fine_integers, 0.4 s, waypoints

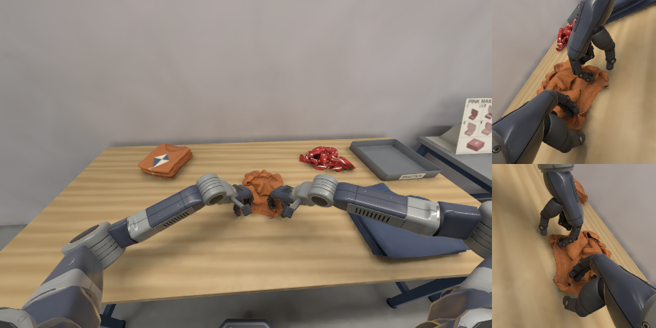R 485 -124 843, 0 0 -100, 78 62 0, 36, tips 15 21 125, 24 73 125, 6 72 126, -10 40 66, -22 39 60. L 494 10 840, 0 0 -100, -78 62 0, 36, tips 15 -21 125, 24 -72 125, 6 -72 125, -10 -40 66, -21 -39 60. Base. Head 0 40. Camera 119 -1 1387, 76 0 -65, 0 -100 0
48523,-12367,84337,-13679,-28249,-31,3640,1505,2118,12452,2357,7268,12540,616,7248,12571,-980,4019,6645,-2151,3892,6013,49355,1028,83979,13663,-28240,37,3585,1463,-2136,12454,2391,-7205,12525,640,-7238,12492,-979,-4033,6599,-2130,-3904,5957,0,0,0,-13,7006

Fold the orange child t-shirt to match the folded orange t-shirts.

48521,-12357,84217,-13680,-28250,-31,3659,1463,2061,12474,2350,7250,12498,613,7245,12575,-980,4019,6655,-2134,3894,6021,49355,1028,83779,13671,-28242,43,3548,1542,-2089,12375,2415,-7224,12518,637,-7208,12476,-980,-4033,6600,-2107,-3907,5971,-26,-10,0,-13,7078
